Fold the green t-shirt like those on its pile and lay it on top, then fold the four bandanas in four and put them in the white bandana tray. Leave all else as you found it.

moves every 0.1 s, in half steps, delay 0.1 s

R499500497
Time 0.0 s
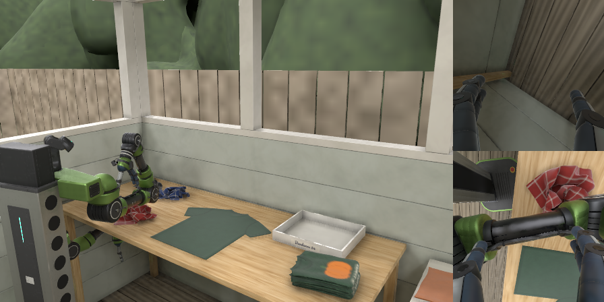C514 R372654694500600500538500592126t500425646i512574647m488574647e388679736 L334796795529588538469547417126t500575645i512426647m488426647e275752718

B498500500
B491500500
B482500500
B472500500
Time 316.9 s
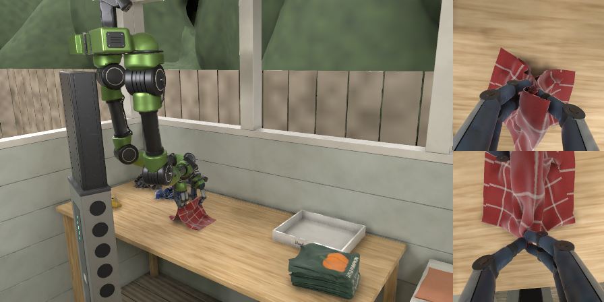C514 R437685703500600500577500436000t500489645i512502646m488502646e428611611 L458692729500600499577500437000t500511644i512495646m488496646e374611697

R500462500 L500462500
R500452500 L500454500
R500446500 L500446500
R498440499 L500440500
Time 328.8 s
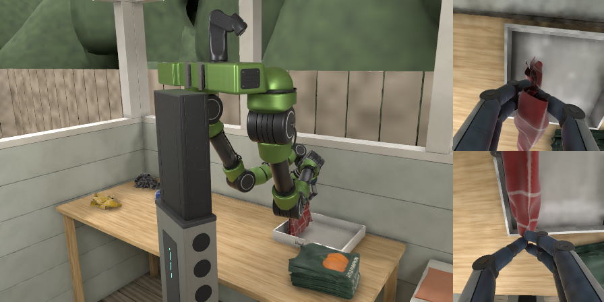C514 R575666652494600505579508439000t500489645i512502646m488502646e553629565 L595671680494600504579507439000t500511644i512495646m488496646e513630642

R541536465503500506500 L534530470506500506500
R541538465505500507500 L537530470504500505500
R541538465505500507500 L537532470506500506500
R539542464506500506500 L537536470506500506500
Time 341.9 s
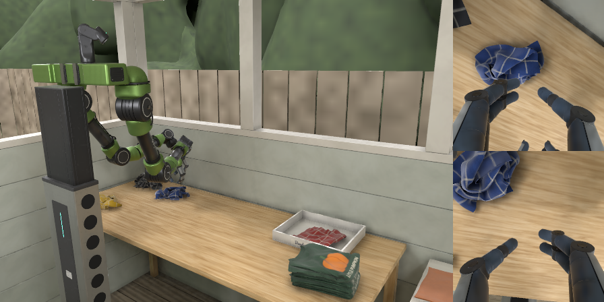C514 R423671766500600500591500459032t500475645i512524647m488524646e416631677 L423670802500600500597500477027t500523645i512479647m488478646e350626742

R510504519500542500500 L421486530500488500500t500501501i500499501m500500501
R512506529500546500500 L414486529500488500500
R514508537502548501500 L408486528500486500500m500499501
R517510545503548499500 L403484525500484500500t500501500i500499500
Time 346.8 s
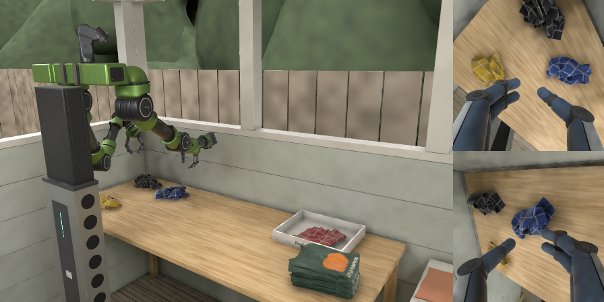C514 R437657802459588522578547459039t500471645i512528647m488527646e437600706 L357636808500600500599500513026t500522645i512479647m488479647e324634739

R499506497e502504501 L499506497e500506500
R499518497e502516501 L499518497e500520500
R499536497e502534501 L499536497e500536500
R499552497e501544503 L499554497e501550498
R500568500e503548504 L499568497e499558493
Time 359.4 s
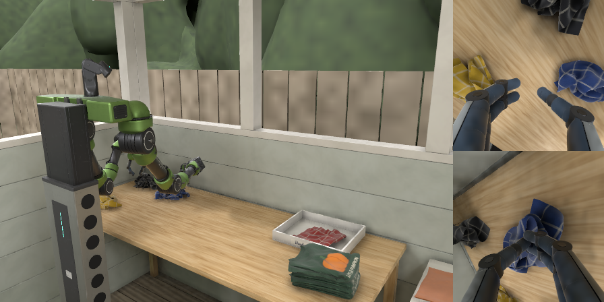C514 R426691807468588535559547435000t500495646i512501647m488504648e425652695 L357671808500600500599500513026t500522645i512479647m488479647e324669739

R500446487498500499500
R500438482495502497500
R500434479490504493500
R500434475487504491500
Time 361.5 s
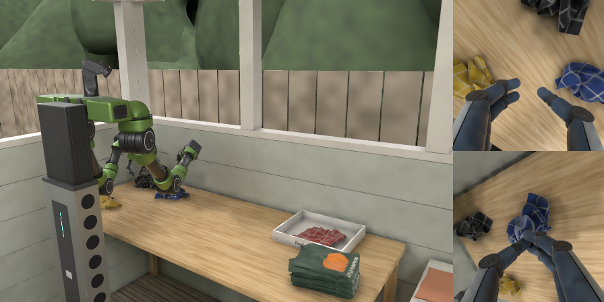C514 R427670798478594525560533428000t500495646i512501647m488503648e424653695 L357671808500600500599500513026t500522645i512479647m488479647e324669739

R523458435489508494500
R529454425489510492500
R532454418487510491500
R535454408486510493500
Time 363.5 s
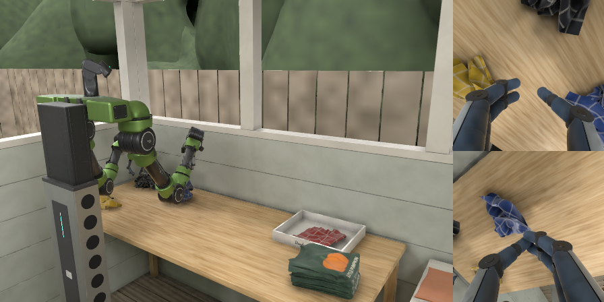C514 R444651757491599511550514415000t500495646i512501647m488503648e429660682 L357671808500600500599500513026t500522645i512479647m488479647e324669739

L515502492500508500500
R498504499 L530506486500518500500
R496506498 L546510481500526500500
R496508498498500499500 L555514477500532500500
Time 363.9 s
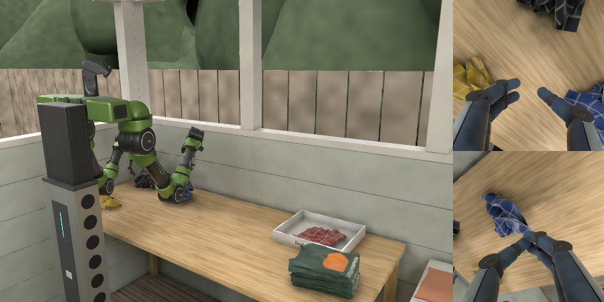C514 R443652757491599511550514415000t500495646i512501647m488503648e429660682 L360672806500600500600500506026t500522645i512479647m488479647e325669739

R494506499 L563518475500536500500
R494506499 L570524471500540500500
R494508499498500499500 L578528469500546500500
R494510499 L583532467500548500500
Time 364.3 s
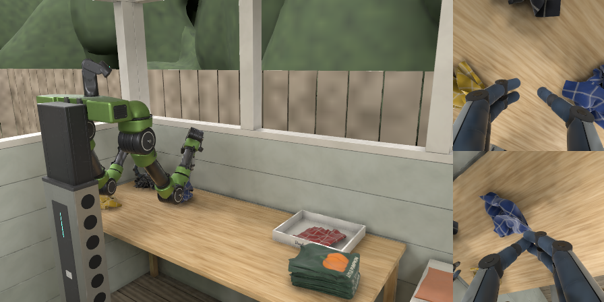C514 R443653757491599510550513414000t500495646i512501647m488503648e428660682 L369675803500600500599500488026t500522645i512479647m488479647e328669739

R494510499 L587536464501550498500
R494510499498500499500 L588540463501550498500
R494508499 L585544464501550498500
R494508499 L582544464501548498500
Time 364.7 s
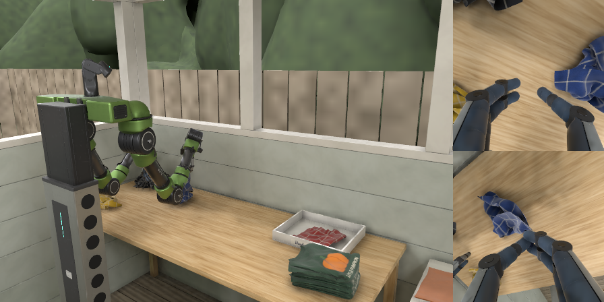C514 R442654757492599509550512414000t500495646i512501647m488503648e427661682 L384681798500600500591500460026t500522645i512479647m488479647e334668738

R496508500499500497500 L574544467500544500500
R496508500 L568544470500540500500
R496508500 L561542474500536500500
L553538476501530498500
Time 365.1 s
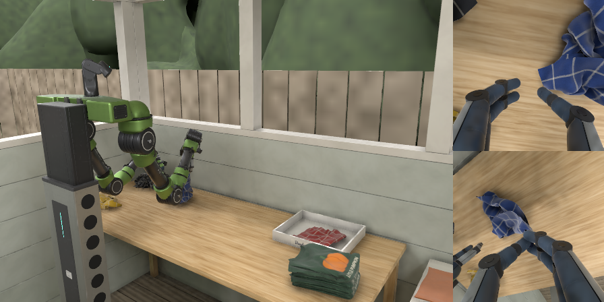C514 R442655757493599508550511414000t500495646i512501647m488503648e427661681 L394687794499600500581501442026t500522645i512479647m488479647e337667737

R496504498 L537528481501522498500
hold
hold
hold
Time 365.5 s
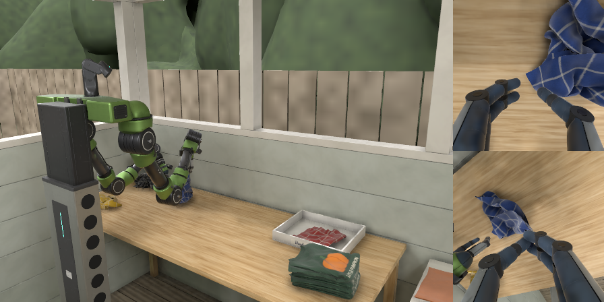C514 R441656757493599508550511414000t500495646i512501647m488503648e426661681 L400691791500600501574501433026t500522645i512479647m488479647e340667737

hold
L501500498498500499500
R496504500 L502502496494502494500
R491506504 L505504496488506489500
R486508509 L506510494483510484500
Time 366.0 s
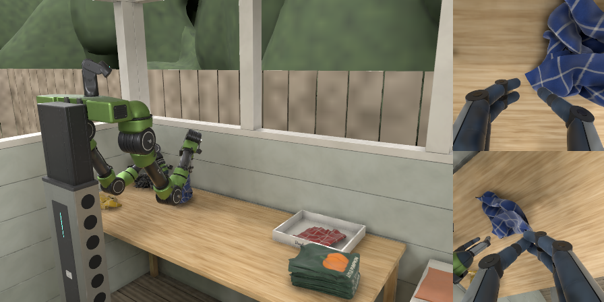C514 R441656757493599508550511414000t500495646i512501647m488503648e426661681 L400691791501600500574499432026t500522645i512479647m488479647e340667737

R485508512 L508518493479512480500
R484510514 L511526492475512475500
R482512513 L512536490473514474500
R482512513 L512542490471514473500
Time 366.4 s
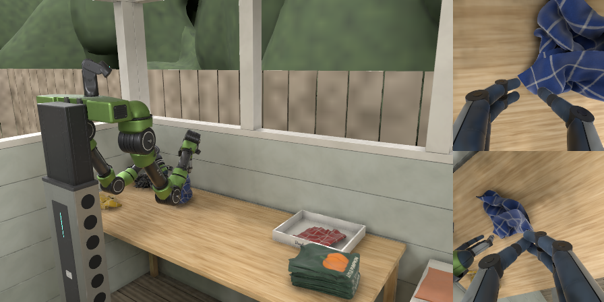C514 R439657759493599508550511414000t500495646i512501647m488503648e425662681 L402694790510599489569486429026t500522645i512479647m488479647e339666739

R482512513500500500500 L510546490473512474500
R485510512 L510552490476508476500
R485508510 L507554490479504480500
L505542491484502487500
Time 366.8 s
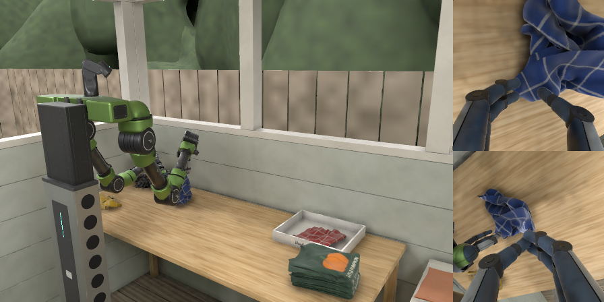C514 R436659761493599508550511414000t500495646i512501647m488503648e423662682 L404700788522594474561466428026t500522645i512479647m488479647e338665741

hold
hold
hold
hold
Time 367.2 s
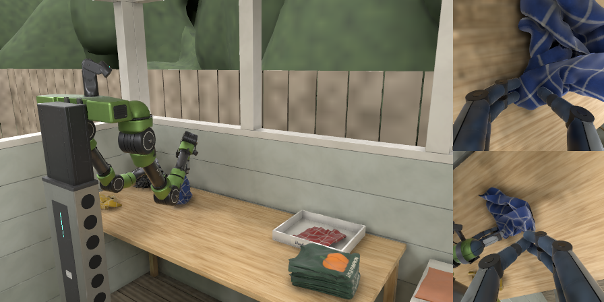C514 R435659762493599508550511414000t500495646i512501647m488503648e423662682 L405705787527591467558458430026t500522645i512479647m488479647e338665742

hold
hold
L499502497
L499504497
L502506496
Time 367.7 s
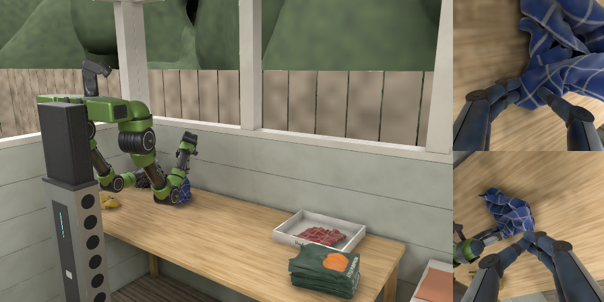C514 R435659762493599508550511414000t500495646i512501647m488503648e423662682 L405705787527591467558458430026t500522645i512479647m488479647e338665742

L502506496
L502506496
hold
L499506497i500499500
R500502500
Li500498500m500498500
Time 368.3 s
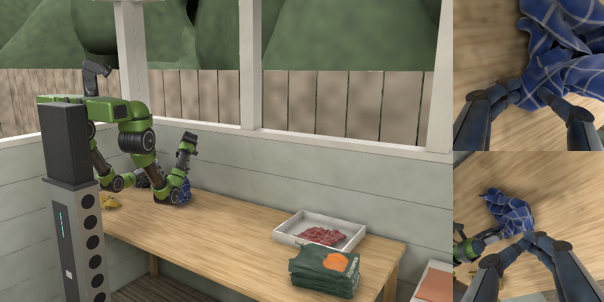C514 R435659762493599508550511414000t500495646i512501647m488503648e423662682 L405706787527591468558458430025t500522645i512480646m488480646e338665742

hold
Li500497501
Lm500497501
hold
L494504503i500497501
L490506510i500496501m500497501
L485508515
L482510517502500501500m500496502
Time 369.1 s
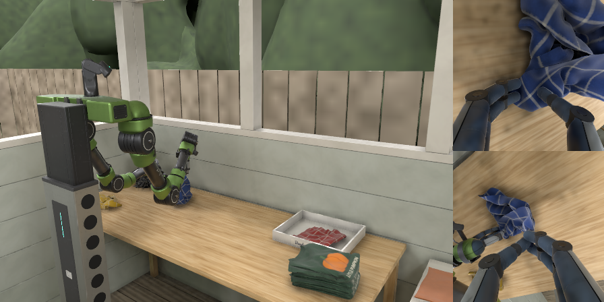C514 R435660762493599508550511414000t500495646i512501647m488503648e423662682 L405706787527591468558458430025t500522645i512480646m488480646e338665742

L481512519507500504500i500495502m500495502
L481514519513500509500m500494502
L483514518522500518500i500493503m500492503
L484514517528500524500i500491503m500490503
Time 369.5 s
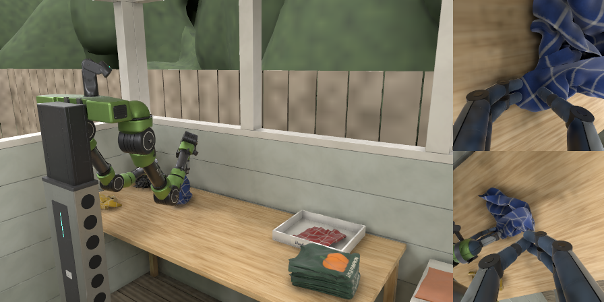C514 R435659762493599508550511414000t500495646i512501647m488503648e423662682 L402707791525592471559462428022t500522645i512483645m488484645e338665743

L486514513532500529500i500489503m500489503
L487512511534500529500i500488504m500487504
R498500499 L488512510536500530500i500487504m500486504
L490510506532500529500i500487504m500486504
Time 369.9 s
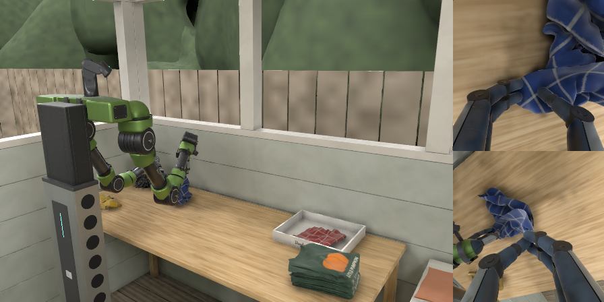C514 R436660762493599508550511414000t500495646i512501647m488503648e423662682 L400707794511599487562483424023t500522645i512482645m488483645e339666740

L491510504524500519500i500487503m500486503
Li500488503
Lm500490502
L496510498i500493502
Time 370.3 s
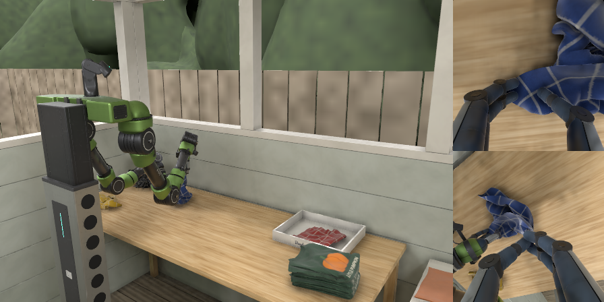C514 R435659762493599508550511414000t500495646i512501647m488503648e423662682 L399707795501600500563499423030t500522645i512476647m488476647e340666738

Lt500499499i500499500m500498500
Lt500496499i500505499m500505499
Lt500493498i500509498m500509498
Li500508498
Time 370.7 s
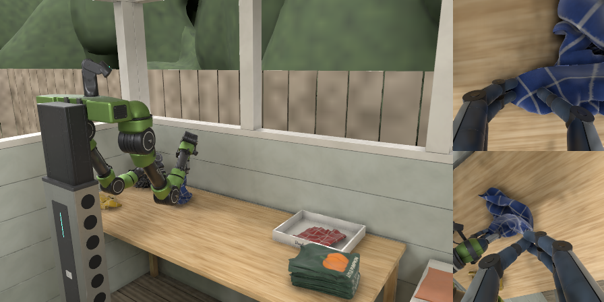C514 R435659762493599508550511414000t500495646i512501647m488503648e423662682 L399707795501600501563500423029t500521645i512475647m488474647e340667738

Lt500495498i500506498
Lt500498500i500503500
Lt500501501i500500501m500500501
hold
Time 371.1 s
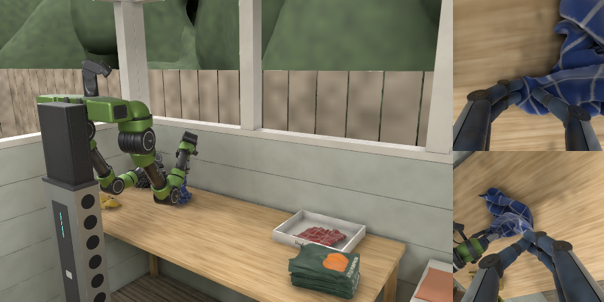C514 R435659762493599508550511414000t500495646i512501647m488503648e423662682 L399708795501600500563500423016t500515644i512483646m488482645e339667738

Lt500502501
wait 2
L495504502488500493500t500497500i500502500m500502500
L493502505476500485500t500494498i500504499m500505499
L490502510467500478500i500505499
L489504512466498475500t500495498i500504499m500504499
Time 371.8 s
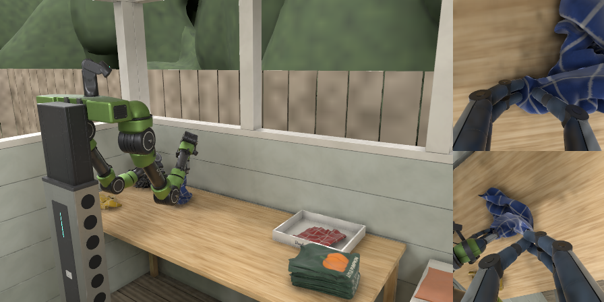C514 R435659762493599508550511414000t500495646i512501647m488503648e423662682 L398708795504600494563493423010t500512643i512486645m488485645e339666739

L490506510475498480500t500497500
L492508507t500499500
L494508503502500501500t500501501i500499501m500499501
L497508501516500513500t500502501i500497502m500497502
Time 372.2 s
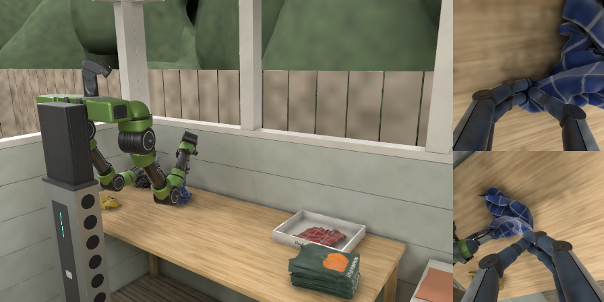C514 R435659762493599508550511414000t500495646i512501647m488503648e423662682 L397708797514597482562477425002t500509643i512491643m488490643e338664744

L499510497527500521500t500503502
L500510496533500527500i500495503m500495503
L500508496527500521500t500502501
L499510497517500516500
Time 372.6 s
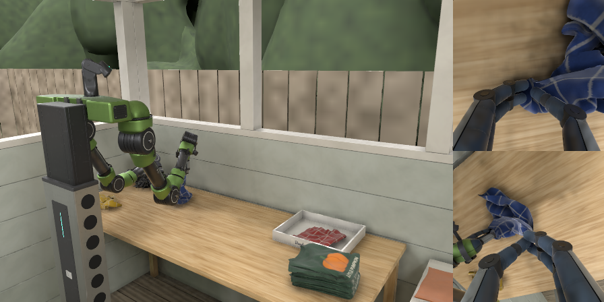C514 R435659762493599508550511414000t500495646i512501647m488503648e423662682 L397708797504600494563493423004t500512644i512491644m488490644e339665741

hold
Lt500502501
hold
Li500496501m500497501
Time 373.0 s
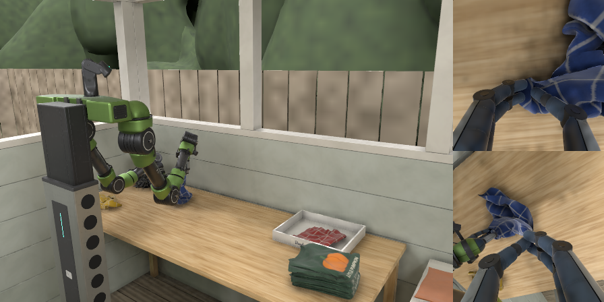C514 R435659762493599508550511414000t500495646i512501647m488503648e423662682 L397708797500600499563500423007t500512644i512489645m488488645e340666739

Lt500501501i500497501
L496510498t500497500i500500501m500500501
L496508498t500494499i500503500m500503500
Lt500494498i500503499m500503499
L496506498t500495498i500503499m500503499
Li500502500m500502500
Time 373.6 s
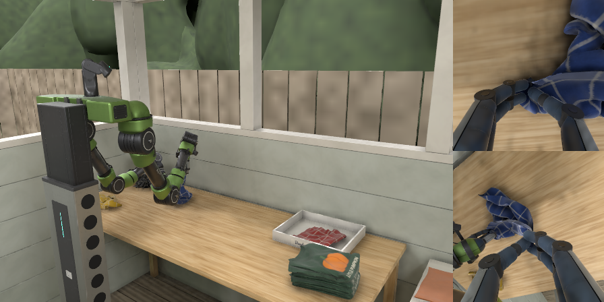C514 R435660762493599508550511414000t500495646i512501647m488503648e423662682 L397708797499600499564500423000t500507643i512492644m488490644e340666739

hold
Lt500499500
L499506497t500499500i500501500m500501500
hold
Lt500499500
hold
hold
Lt500499500
hold
Lm500501500
Li500501500
Lt500498499
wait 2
R499492497e500492500 L499498497e498492499
R499478497e500478500 L499484497t500499500e498478499
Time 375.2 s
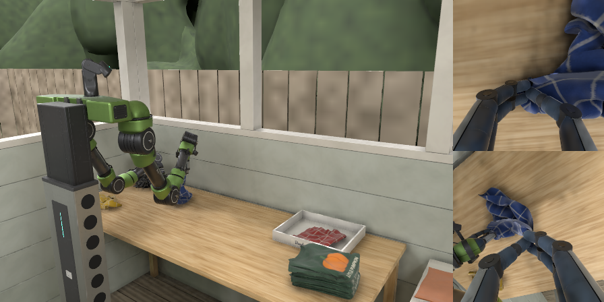C514 R435659762493599508550511414000t500495646i512501647m488503648e423662682 L397708797499600500564500423000t500504642i512494644m488493644e340666739

R499460497e501460503 L499464497e500460500
R498442499e502446505 L500442500m500501500e502448501
R499434497e503440506 L498432499i500502500e501442503
R498434499e502438505 L500432500t500498499e501442503
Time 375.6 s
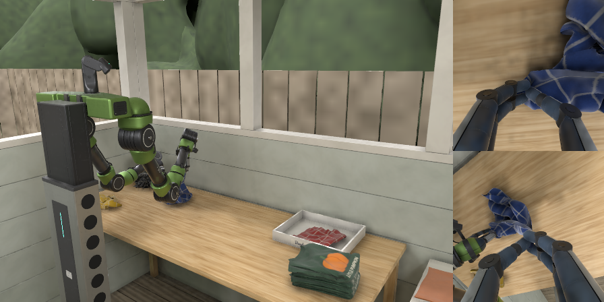C514 R435654762493599508550511414000t500495646i512501647m488503648e423657682 L397704797499600499564500423000t500504642i512494644m488493644e340662739

R499438497e503440504 L498438499m500502500e500442500
R499518497e492492480 L499518497e497480496
R499536497e495522488 Le499516497
Re502544501 Le500546500
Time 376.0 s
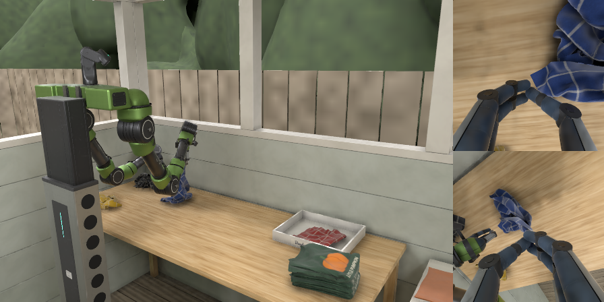C514 R435645762493599509550511414000t500495646i512501647m488503648e423649682 L397695797499600499564500423000t500504642i512494645m488494645e340653739

hold
hold
L500498500i500502499
Lt500502503i500501502m500501502
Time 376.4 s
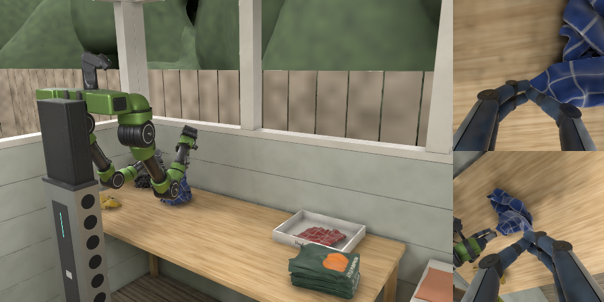C514 R435651762493599508550511414000t500495646i512501647m488503648e423654683 L397701797499600499564500423000t500504642i512494645m488494645e340659739

hold
Lt500500503m500502502
Lt500499500i500501500m500501500
R497504501 L500500496498500499500t500500499i500500499m500500499
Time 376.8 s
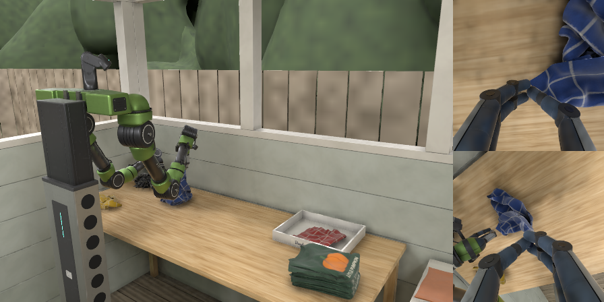C514 R435651762493599508550511414000t500495646i512501647m488503648e423654683 L397701797499600499564500423000t500506646i512495647m488495647e340659739

R494510503 L503500490494502494500t500507500i500493500m500493500
R489516508 L507500486488504489500t500515500i500487500m500487500
R485522510 L512502481483506484500t500517501i500483501m500484501
R482526513 L515502481478506482500m500488500
